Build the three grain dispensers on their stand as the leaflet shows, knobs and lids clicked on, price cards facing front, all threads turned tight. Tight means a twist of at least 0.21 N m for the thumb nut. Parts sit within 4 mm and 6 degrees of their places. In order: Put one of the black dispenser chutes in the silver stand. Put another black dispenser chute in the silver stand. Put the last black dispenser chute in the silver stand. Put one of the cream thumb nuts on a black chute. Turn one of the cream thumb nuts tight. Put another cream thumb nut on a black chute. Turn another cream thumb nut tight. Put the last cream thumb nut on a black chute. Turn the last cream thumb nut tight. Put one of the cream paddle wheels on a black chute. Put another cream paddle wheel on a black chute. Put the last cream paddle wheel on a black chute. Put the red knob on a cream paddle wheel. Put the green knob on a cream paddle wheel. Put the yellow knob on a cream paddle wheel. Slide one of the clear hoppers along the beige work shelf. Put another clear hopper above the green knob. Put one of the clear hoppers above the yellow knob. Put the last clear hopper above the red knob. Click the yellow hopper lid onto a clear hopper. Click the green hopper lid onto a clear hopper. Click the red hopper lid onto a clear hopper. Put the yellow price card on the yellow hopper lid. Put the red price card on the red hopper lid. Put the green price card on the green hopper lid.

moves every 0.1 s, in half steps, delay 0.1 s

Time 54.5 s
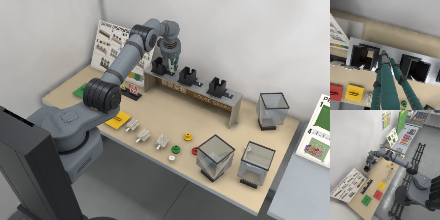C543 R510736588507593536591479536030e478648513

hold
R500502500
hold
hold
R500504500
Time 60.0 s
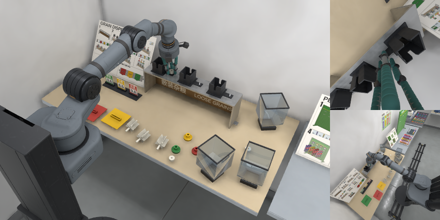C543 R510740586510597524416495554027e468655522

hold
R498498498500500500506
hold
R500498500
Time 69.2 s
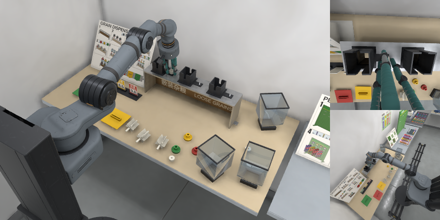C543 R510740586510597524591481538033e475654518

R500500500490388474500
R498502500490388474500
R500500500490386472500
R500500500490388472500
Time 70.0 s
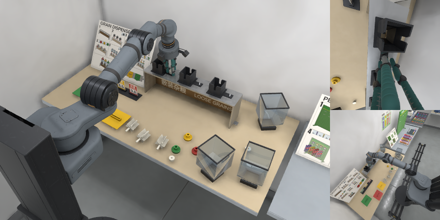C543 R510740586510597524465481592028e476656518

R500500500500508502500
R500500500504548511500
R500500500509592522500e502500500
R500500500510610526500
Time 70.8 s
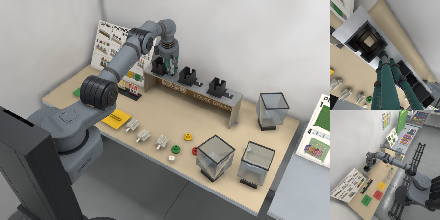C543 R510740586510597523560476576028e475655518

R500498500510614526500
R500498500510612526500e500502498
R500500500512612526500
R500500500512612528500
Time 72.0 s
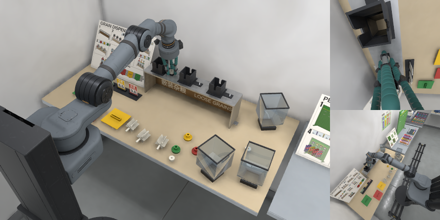C543 R510741586510597523483524404028e473653520

R500498502510614528500
R500498502510612528500
R500500502512612526500
R500500502513612524500
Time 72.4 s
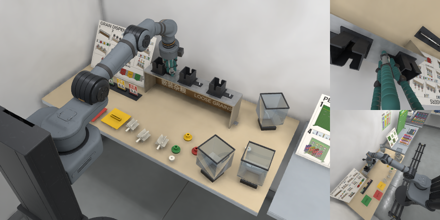C543 R510740586509597523413519454027e472653521

R499500504510612526500
R502498502510612526500
R502498502511606524500
R502498502506566515500
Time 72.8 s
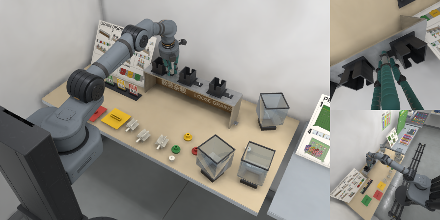C543 R510741586509597523407500537027e469653522

hold
hold
R500500500
hold
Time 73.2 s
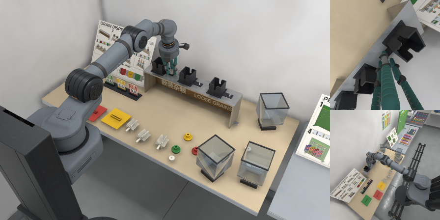C543 R510740586510597523422493562027e469655522

hold
R500500500502500500506
hold
R500500500500500500500
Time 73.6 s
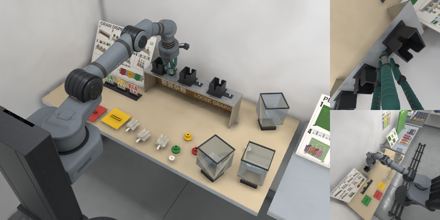C543 R510740586510597524422493562028e469654522

hold
R500502500498492498500
R500500500496452489500
R500500500491410480500
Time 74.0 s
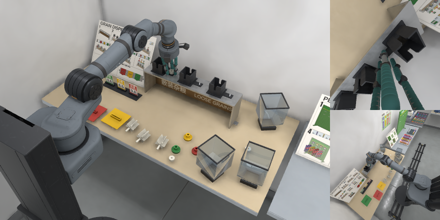C543 R510741586510597523421493560033e469654522

R502500500490390474500
R500500500490388474500
R500500500490388474500
R500500500492388474500
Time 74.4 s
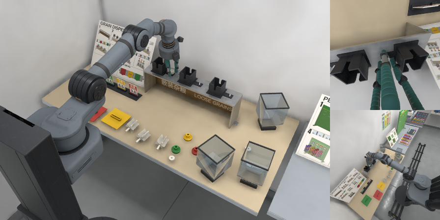C543 R510741586510597523401512489033e471653522

R502500498492388474500
R500498500490388474500
R500500500490388474500
R500500500490386474500
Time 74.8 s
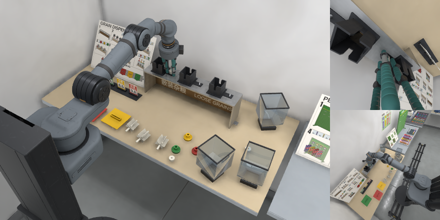C543 R510740586510597523448525418033e472652521

R500500500490386474500
R500500500490388474500
R500500500490388474500
R500500500490388474500
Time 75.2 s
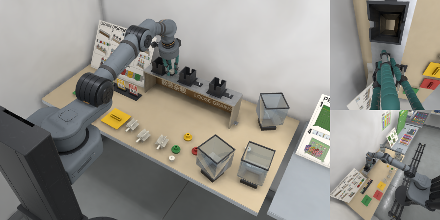C543 R510740586510597523543517411033e474653520

R500500500490388474500
R500500500490388474500
R500500500490388474500
R500500500490386474500
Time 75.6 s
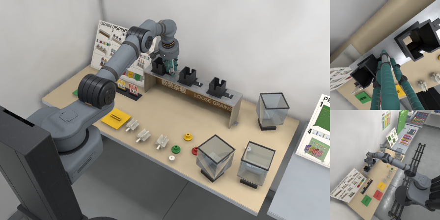C543 R510740586510597523597496475033e475654519

R500500498490388474500
R500500500490386474500
R500500500490388474500
R498502500490388474500
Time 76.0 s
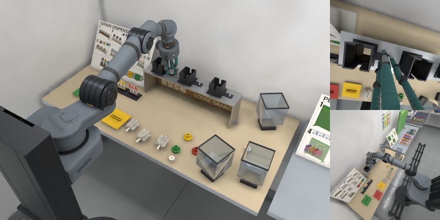C543 R510740586510597524585480548033e475654518

R500500500490388472500
R502500500490388472500
R500500500490386474500
R500500500489396476492
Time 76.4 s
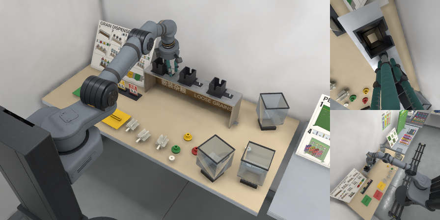C543 R510740586510597524515475596033e476655518

R500500500494436485500
R500500500497476493500
hold
R500500502502508502500
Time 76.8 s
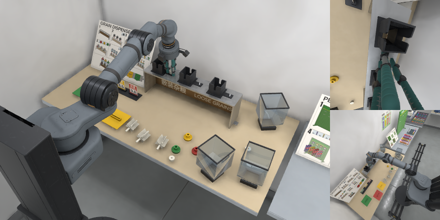C543 R510741586509597523463482591028e476656518

R500500502506550511500
R502500502509592520500e498498498
R502500502510610526500
R502500502510612528500
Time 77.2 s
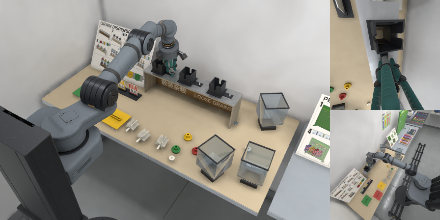C543 R510741586510597523499477597028e475656518

R502500502510614528500
R502500500510612526500
R502500500512614526500
R502500500512614526500e503498496
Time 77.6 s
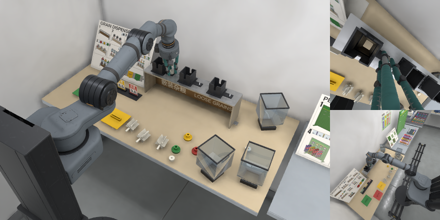C543 R510741586510597523583479552027e475655519

R500500500510614526500
R500500500510612528500
R500500500512614528500
R500502500512612526500
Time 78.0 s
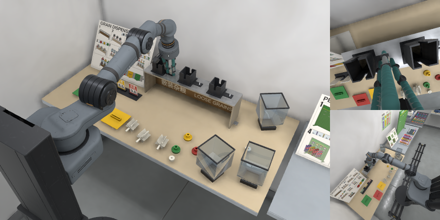C543 R510740586510597523598495479027e475655519

R500502500512612526500
R500502500510612528500
R500500500510614528500
R500500500510614526500
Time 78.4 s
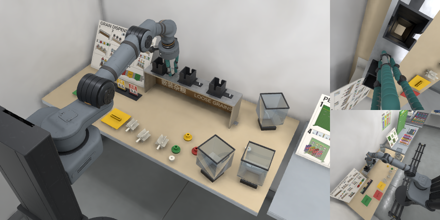C543 R510741586510597523548516414028e474653520

R500500500512612526500
R500500500512614526500
R500498500510614526500
R498498500510614528500
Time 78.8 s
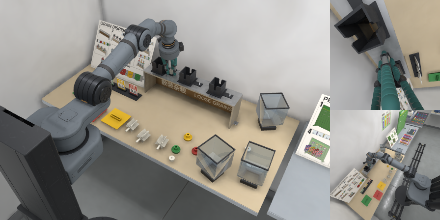C543 R510741586510597523462525411027e473652521

R498498500510612526500
R498500502510612526500
R498500502510612526500
R500500502512612526500
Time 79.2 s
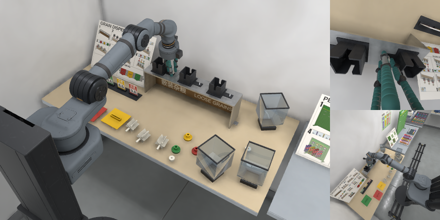C543 R510741586510597523405516474027e471653522

R500500502512612526500
R500498502510604526500
R500498502506564515500e500500500
R500498502503524505500
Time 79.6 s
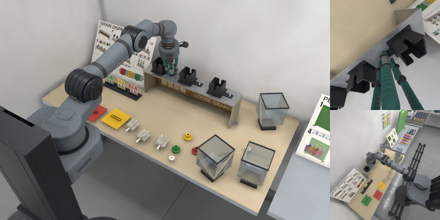C543 R510741586509597523416495554028e469655522

R500498502502504502500
hold
R500498502500498500500
hold
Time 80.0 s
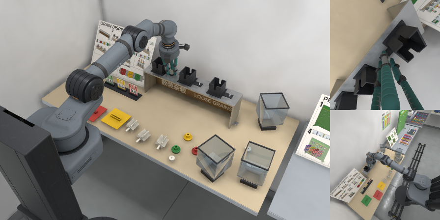C543 R510741586509597523422492563028e469654522

hold
R500496500500500500506
R500494500500492498500
R500494500498452490500
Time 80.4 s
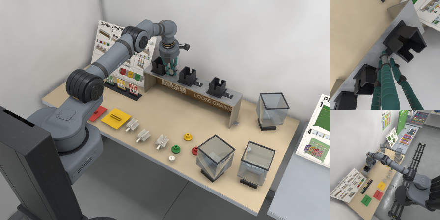C543 R510741586509597523422493563028e469655522

R500500498491410478500
R502502498490390474500
R500502500490386474500
R500500500490388474500
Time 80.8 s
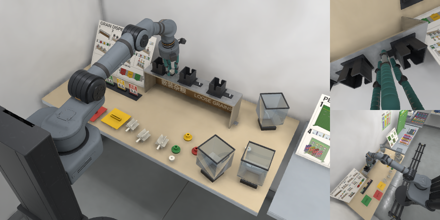C543 R510740586510597523401507510034e471653522

R498500500490388474500
R500500500490388474500
R502500500490388474500
R502500500490388474500
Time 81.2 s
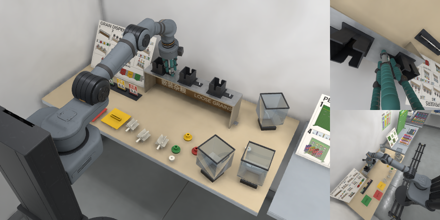C543 R510740586510597523431523432034e472653521

R500500498490386474500
R500500500490386474500
R500500500490388474500
R500500500490388474500
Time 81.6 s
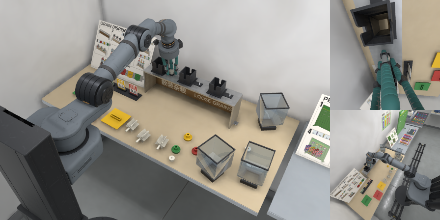C543 R510740586510597523512522403034e473653520

R500500500490388474500
R500500500489388476500
R500500500490388474500
R500500500490386474500
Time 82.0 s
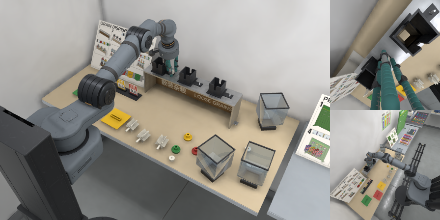C543 R510740586510597523584504445034e474654519

R500500500490386474500
R500500500490388474500
R500500500490388474500
R500500500490388474500
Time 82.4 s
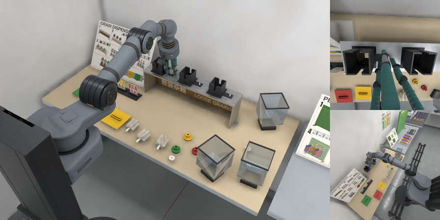C543 R510740586510597524595484528034e475654518

R500502500490388474500
R500500498490388472500
R500500500490388472500
R500498500490388474500
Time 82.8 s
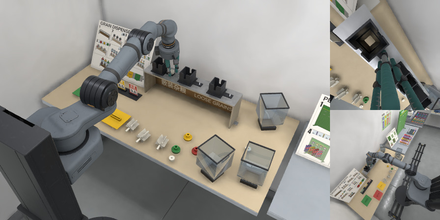C543 R510740586510597524536474590034e476655518

R500500500489394476492
R500500500492434483500
R500500500497478493500
hold
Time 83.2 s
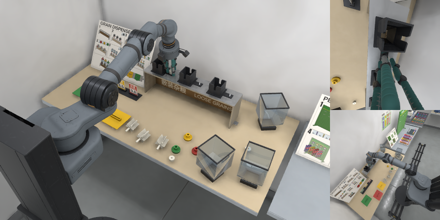C543 R510740586510597523465481592028e476656518

R500500500502508502500
R500500500506548511500
R500500500509592522500
R500500502510610526500e500504500
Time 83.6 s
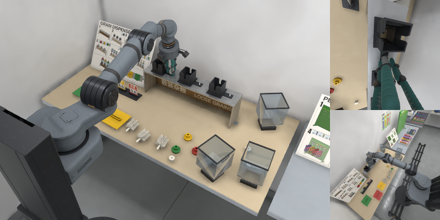C543 R510740586510597524488477597027e476655518

R500498502510612528500
R500498502512612528500
R500498502512614526500
R500498502510614526500
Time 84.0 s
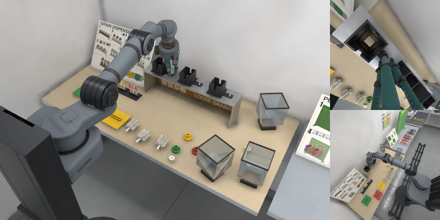C543 R510741586509597523560476576027e476655518

R502496502510612528500
R502498502512612526497
R500498502512612526500
R500498502512614526500
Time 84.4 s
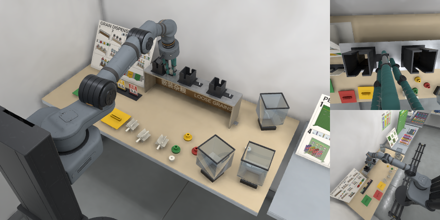C543 R510741586510597523599490501028e475654519

R500500502512614526500
R500500502512612526500e502498500
R502500502512612528500
R502500502512612528500
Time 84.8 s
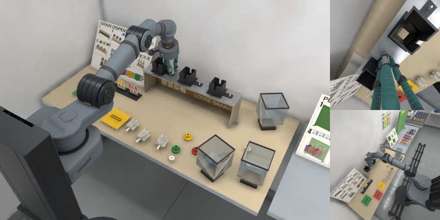C543 R510740585510597523565511425027e474653519

R502500502510614526500
R502500502510614526500
R502500502510612526500
R502500500512614526500
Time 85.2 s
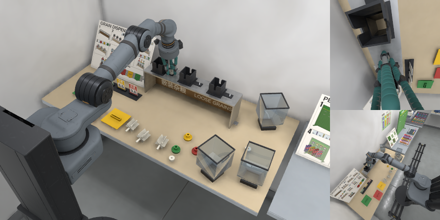C543 R509740586510597523483524404027e473653520

R500502500512614526500
R500502500510614526500
R498502502510612528500
R499502504510612526500
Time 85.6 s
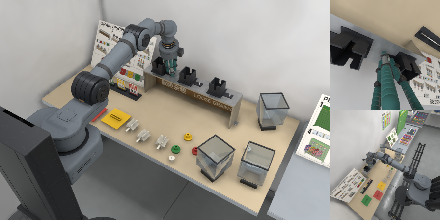C543 R510740585510597523413520454028e472652521

R500502502510614526500
R500502500510616528500
R500500502511608524500
R502500502506566515500
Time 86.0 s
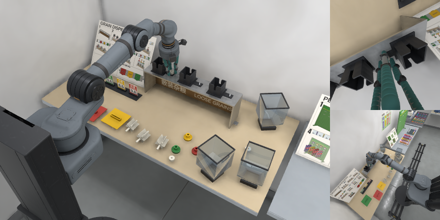C543 R509741586509597523407500537028e470654522

hold
hold
R500500498500500500500
hold
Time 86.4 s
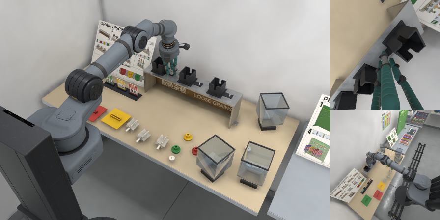C543 R510741586509597523422493562027e469655522

hold
hold
hold
R500500500500500500506
hold
